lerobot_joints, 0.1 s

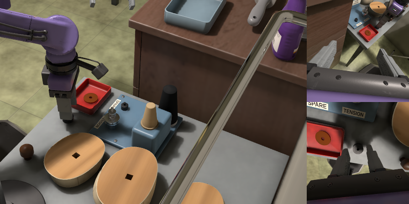R joints 119 2 55 91 103 69 18, 461 43 46, 2 2 -100, 56 -83 0, 40. L joints 128 138 66 143 86 81 -50, 351 322 158, 58 -59 -56, -64 -76 14, 94. Torso joints 605. Camera 1088 -497 838, -42 59 -68, 78 62 6
{"right_j1.pos": 118.9, "right_j2.pos": 2.3, "right_j3.pos": 54.8, "right_j4.pos": 90.9, "right_j5.pos": 103.1, "right_j6.pos": 69.1, "right_j7.pos": 17.7, "right_grip.pos": 42, "left_j1.pos": 127.8, "left_j2.pos": 138.5, "left_j3.pos": 66.1, "left_j4.pos": 143.5, "left_j5.pos": 85.6, "left_j6.pos": 80.7, "left_j7.pos": -50.4, "left_grip.pos": 100, "t1.pos": 605.0}

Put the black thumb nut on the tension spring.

{"right_j1.pos": 117.5, "right_j2.pos": 1.5, "right_j3.pos": 54.3, "right_j4.pos": 89.9, "right_j5.pos": 103.3, "right_j6.pos": 69.8, "right_j7.pos": 17.0, "right_grip.pos": 42, "left_j1.pos": 127.8, "left_j2.pos": 138.5, "left_j3.pos": 66.1, "left_j4.pos": 143.5, "left_j5.pos": 85.6, "left_j6.pos": 80.7, "left_j7.pos": -50.5, "left_grip.pos": 100, "t1.pos": 605.1}
